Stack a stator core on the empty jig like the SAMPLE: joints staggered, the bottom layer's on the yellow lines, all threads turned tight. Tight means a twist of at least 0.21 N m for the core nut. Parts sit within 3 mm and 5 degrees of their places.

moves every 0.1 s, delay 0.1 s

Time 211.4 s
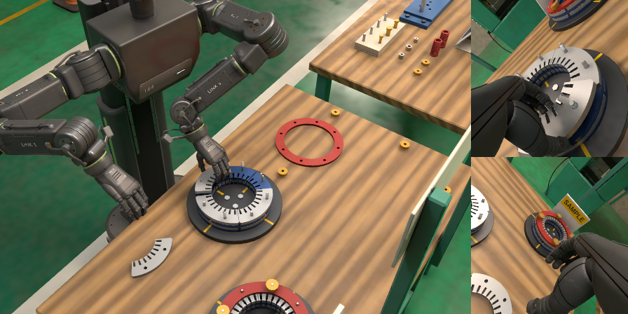C546 R440734437500600500587500451054t513506605i518572606m504572605r489573602l477575591e352709473 L482775496500600500422500563040t513487605i517434605m504434606r489432602l477439592e520692544

L500505502
L500505502e501509498
L500505502
hold
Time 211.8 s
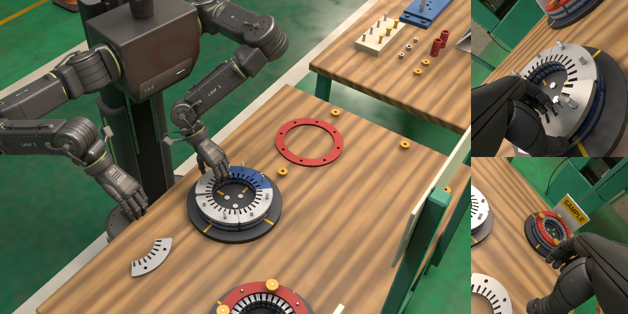C546 R440734437500600500587500451054t513506605i518572606m504572605r489573602l477575591e352709473 L482777496500600500422500563040t513487605i517434605m504434606r489432602l477439592e520694543

hold
hold
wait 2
R505505502500503500500 L500500501t500479496i500512498m500508498r500502500
R510512502500507500500 L500500501500500500500t500493499i500504499m500503499r500501500
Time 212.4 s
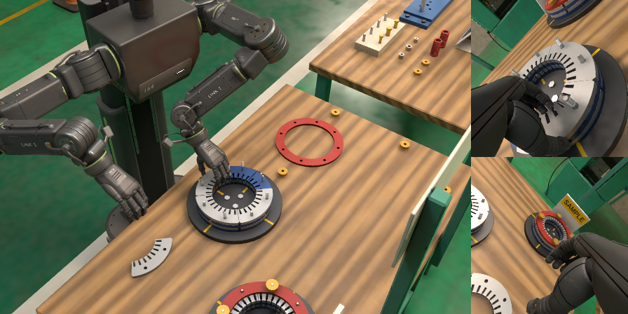C546 R440734437500600500587500451054t513506605i518572606m504572605r489573602l477575591e352709473 L482778496501600500422500563040t513487605i517434605m504434606r489432602l477439592e520696543

R516526503500512500500 Lt500501500i500499500m500499500r500499500l500499500
R520538503500514500500 L500498502t500501500r500498500l500498500
R517548504500512500500 L500491502t500501500i500498500m500498500r500498500l500497500
R512552503500508500500 L500482502t500501500i500498500m500497500r500497500l500497500
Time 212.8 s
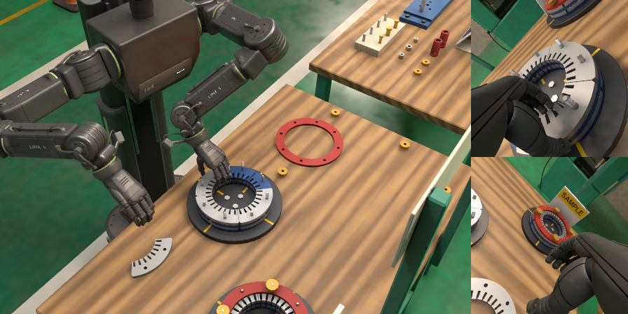C546 R443739437500600500583500444054t513506605i518572606m504572605r489573602l477575591e354709471 L482778496501600500422500563044t513490605i517433605m503433605r489431602l477439592e520696543

R505554503 L501467503t500506500i500494500m500494500r500494500l500493500e500475509
R502554503e503505498 L505453505t500508500i500493500m500493500r500493500l500489500e499456517
R500554502e504504497 L515444513500502500500t500505500i500495500m500496500r500496500e498435531
R499554502 L529439522500504500500r501500500e500424548
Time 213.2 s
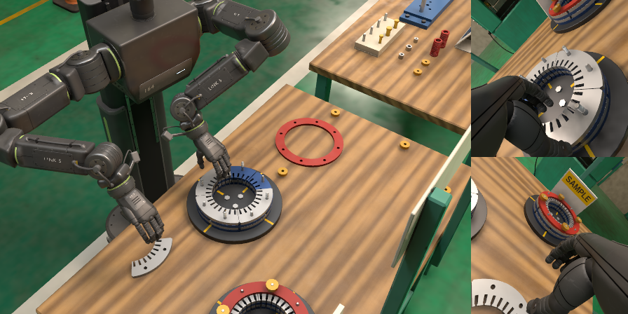C546 R447756438500600501577501437054t513506605i518572606m504572605r489573602l477575591e356711470 L482772496501600500422500563052t513493605i517428605m503428606r489426602l477432592e520689546

R500553502 L544438535501506500500l500498499e515429570
R500551503 L557437544501508500500e531447590
R500542503 L565439551500509500500r500501500e541468605
R500531502 L569444553500510500500e544489613
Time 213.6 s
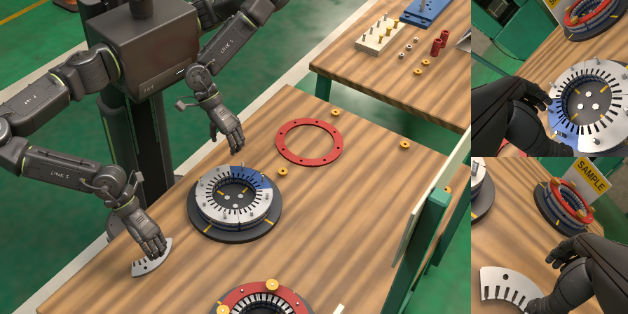C546 R447774438500600501577501437054t513506605i518572606m504572605r489573602l477575591e358712468 L492753503501600500425500566059t513497605i517425605m503425606r490424602l477426592e524666565

R500518502 L569458554500510500500t500499500l500497499e543512612
L569473554501510500500e537529607
L570487554501510500500e529543602
L570495554501510500500e522558597
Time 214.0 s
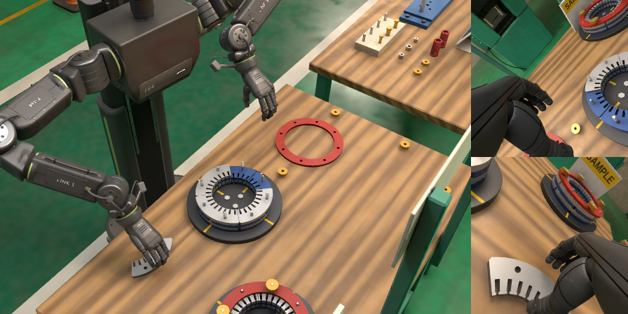C546 R447784438500600501578501437054t513506605i518572606m504572605r489573602l477575591e360713467 L514736519500600499433501574058t513496605i517425605m503425606r490425602l477426592e539666601

L571499554500510500500e513568591
L571501555500509499500e504574582
L571501555500509499500e495573569
L570502554501509499500e488563558
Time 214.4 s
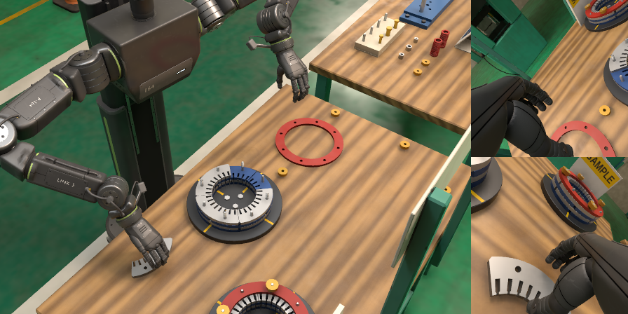C546 R447784438500600501577500437054t513506605i518572606m504572605r489573602l477575591e360713467 L536733536499600499442500581058t513496605i517425605m503425606r490425602l477425592e544686632

R499499500 L568502552501509499500
L562502548501509499500
L549501539501507499500
L535501528501505500500
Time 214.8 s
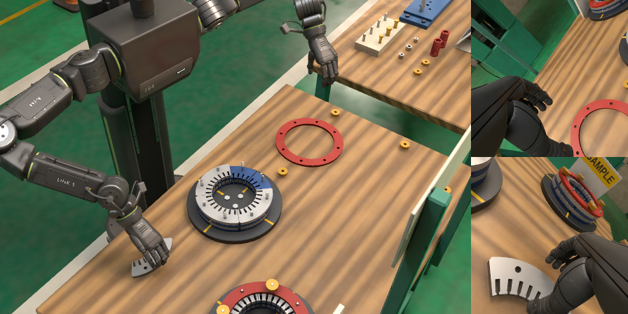C546 R448784438500600501577500437054t513506605i518572606m504572605r489573602l477575591e360713467 L558734552500600499451501587058t513496605i517425605m503425606r490425602l477425592e540705648

L520501517
hold
hold
hold
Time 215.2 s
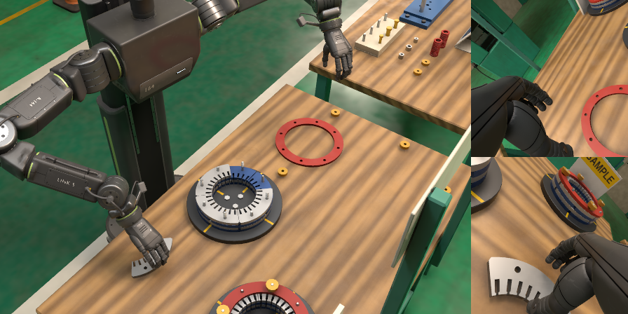C546 R448784438500600501577500437054t513506605i518572606m504572605r489573602l477575591e360713467 L570734561499600500456500590058t513496605i517425605m503425606r490425602l477425592e539709651

hold
hold
hold
R499500500 L499500500
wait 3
R498502500499499500500
R498505500499498500500
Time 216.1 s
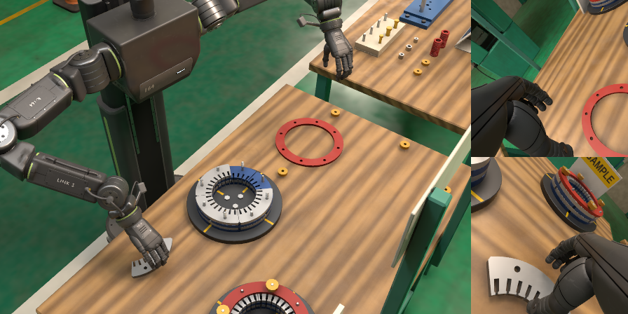C546 R447784438500600501577500437054t513506605i518572606m504572605r489573602l477575591e360713467 L570734561500600500456500590058t513496605i517425605m503425606r490425602l477425592e539709651

R498511500500498500500
R499515501
R499515501
R499511501
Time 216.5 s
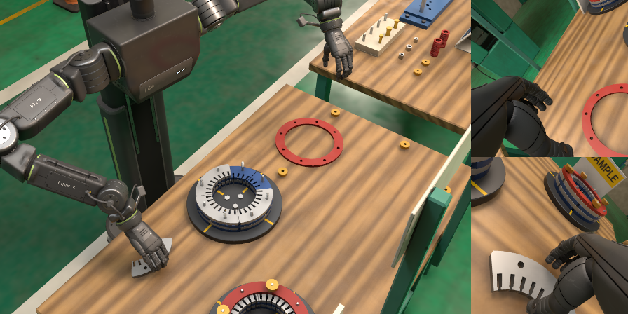C546 R447788438500600500579500438054t513506605i518572606m504572605r489573602l477575591e361714467 L570734561500600500456500590058t513496605i517425605m503425606r490425602l477425592e539709651

R499507501
hold
hold
hold
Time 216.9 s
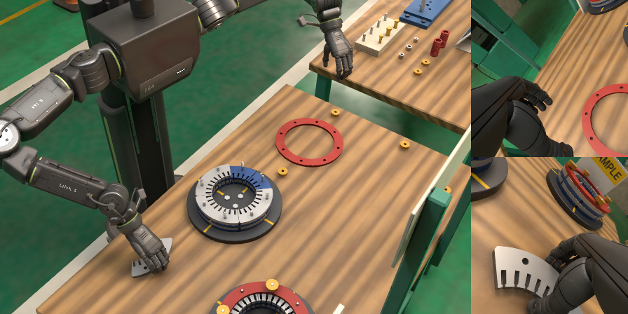C546 R447790438500600500579500438054t513506605i518572606m504572605r489573602l477575591e362714466 L570734561500600500456500590058t513496605i517425605m503425606r490425602l477425592e539709651

Rt500501500i500498500m500497500r500497500l500496500
Rt500504500i500496500m500495500r500495500l500494500
Ri500496500r500495500l500495500
Rt500504500i500496500m500495500r500495500l500495500
Rt500504500i500495500m500495500r500495500l500494500
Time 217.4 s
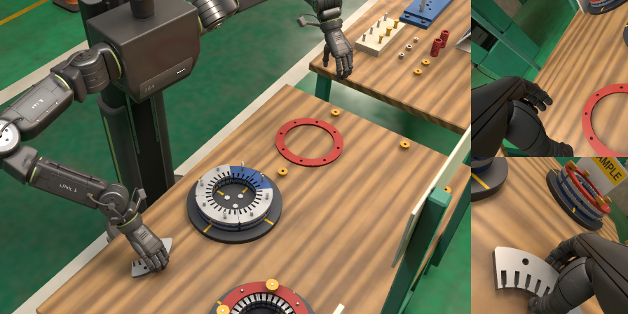C546 R447790438500600500579500438047t513509605i518570606m504568605r490568602l477569592e362714466 L570734561500600500456500590058t513496605i517425605m503425606r490425602l477425592e539709651

Rt500504500m499500500r500495500
Rt500504500i500495500m500501500r500495500l500495500
Rt500499500i500495500r500500499l500495500
Ri500495500l500495500
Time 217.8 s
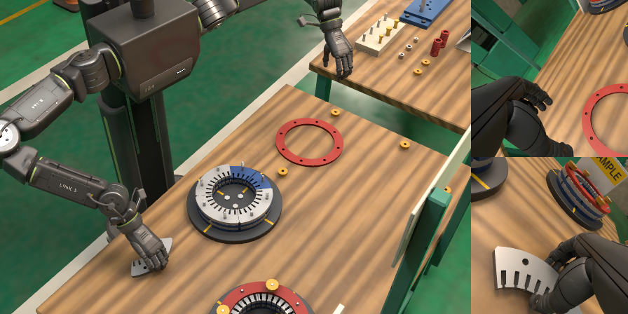C546 R447790438500600500579500438043t513511605i518567606m503567605r489564603l477562592e362714466 L570734561500600500456500590058t513496605i517425605m503425606r490425602l477425592e539709651

Rt500510498m500497499r500498500l500502500
Rt501521496i500490498m500494499r500498500
Rt502529493i500485497m500492499r500497500
R499499500t502526494m500493499r500496499
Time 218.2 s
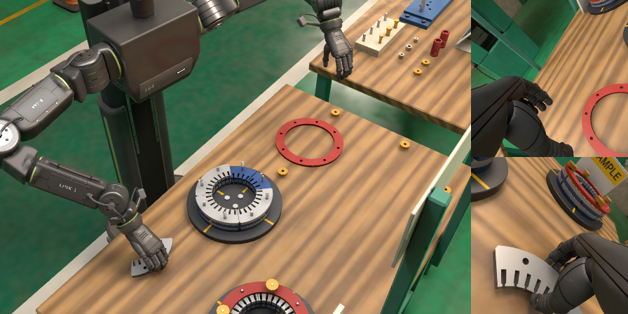C546 R447790438500600500579500438040t513513604i518566606m503566605r489564602l477562592e362714466 L570734561500600500456500590058t513496605i517425605m503425606r490425602l477425592e539709651

R500492501500499500500t502527493i499483496m500491498l500499500
R502483503500498500500
R510467511500492500500
R520453521500486500500
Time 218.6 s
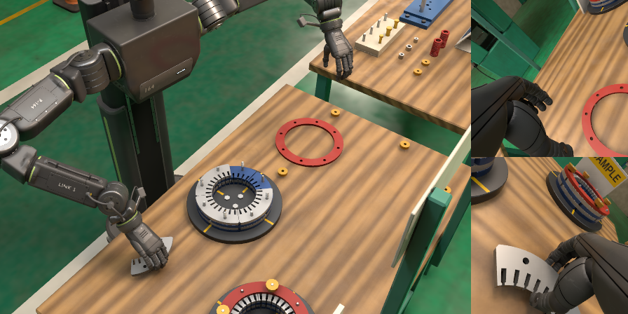C546 R447788438500600500579500439039t514513605i517565605m503565605r489563602l477562592e361714467 L570734561500600500456500590058t513496605i517425605m503425606r490425602l477425592e539709651

R534443535500475500500
R545442546500467500500e521481489
R554452554500461500500e535477483
R558466558500458500500t500528492i500484497m501493498e549477479
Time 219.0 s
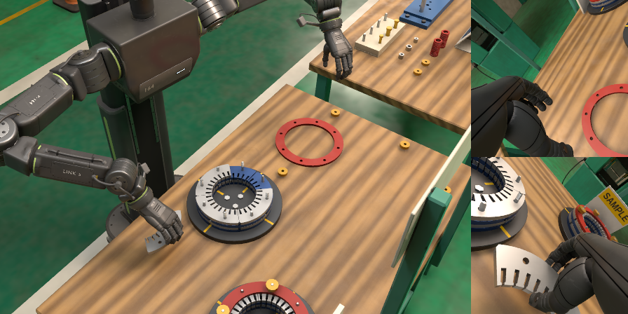C546 R458771449500600500593500463039t514513605i517565605m503565605r489563602l477561592e363711466 L570734561500600500456500590058t513496605i517425605m503425606r490425602l477425592e539709651

R559480560500456500500e559481479
R560490561500456499500e567485481
R560496562500456499500e573492484
R561498562501456499500e579496489
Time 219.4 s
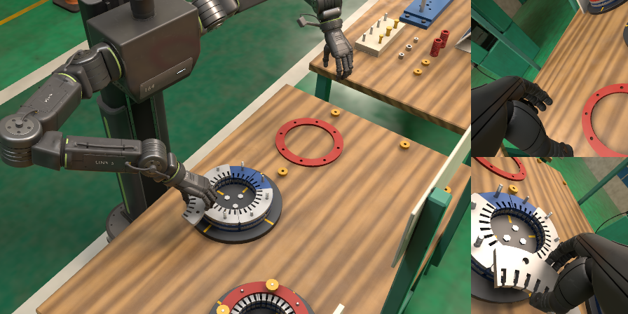C546 R477765467499600499599501510039t513514605i518565605m504565605r489563602l477561592e380704459 L570734561500600500456500590058t513496605i517425605m503425606r490425602l477425592e539709651

R561498562501456499500e584502495
R560499562501456499500
R557499559501458499500
R551501554501462499500
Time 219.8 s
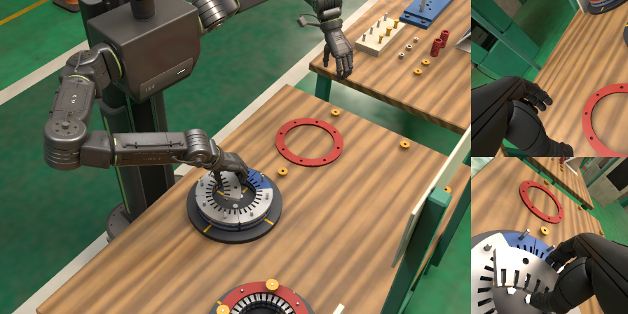C546 R497765486499600499583501556039t513514605i518565605m504565605r489563602l477561592e405704456 L570734561500600500456500590058t513496605i517425605m503425606r490425602l477425592e539709651

R540505543501470499500
R528509531501479499500e544517513
R515509517e526509509
R506505508500495499500
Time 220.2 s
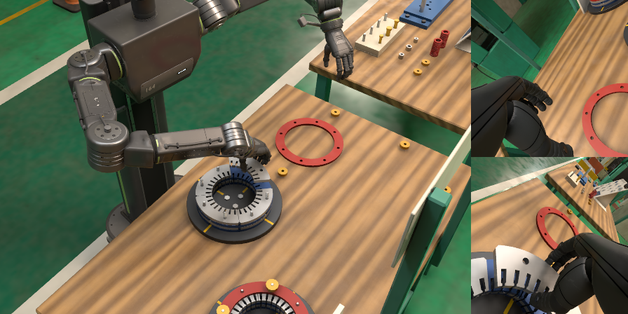C546 R510767499499600500561500579039t513514605i518565605m504565605r489563602l477561592e427710460 L571734561500600500456500590058t513496605i517425605m503425606r490425602l477425592e539709651

L497499500
hold
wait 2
R498498500
R496499500
